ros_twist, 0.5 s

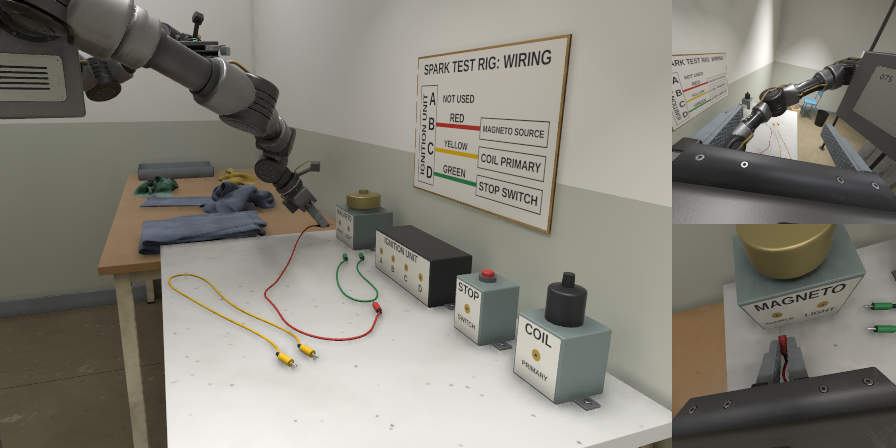R 712 -132 58, 58 -27 -77, -41 -91 0, 11. L 494 58 493, -33 -94 -9, -94 34 -5, 110. Base. Camera -163 -1102 383, 67 70 -25, 72 -69 0

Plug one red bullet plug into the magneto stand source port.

right_twist: {linear: {x: 0.035, y: -0.014, z: 0.003}, angular: {x: 0.00, y: 0.00, z: 0.00}}
right_gripper: {position: 0.000}
left_twist: {linear: {x: 0.000, y: 0.000, z: 0.000}, angular: {x: 0.00, y: 0.00, z: 0.00}}
left_gripper: {position: 0.110}
cmd_vel: {linear: {x: 0.000, y: 0.000}, angular: {z: 0.000}}
